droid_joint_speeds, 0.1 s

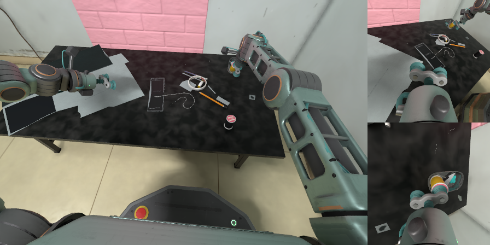R joints 93 -4 12 24 15 -45 75, 821 -188 46, 39 3 -92, 92 6 39, 0. L joints 148 50 -2 117 -16 -6 104, 561 311 171, 61 -56 -55, -67 -74 2, 40. Torso joints 122. Camera 120 6 611, 55 5 -84, 9 -100 0

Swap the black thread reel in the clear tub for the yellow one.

[0.45, 0.16, 0.40, 1.07, 0.19, 0.93, -0.20, 0.00, 0.00, 0.00, 0.00, 0.00, 0.00, 0.00, 0.00, 0.00, 0.001]
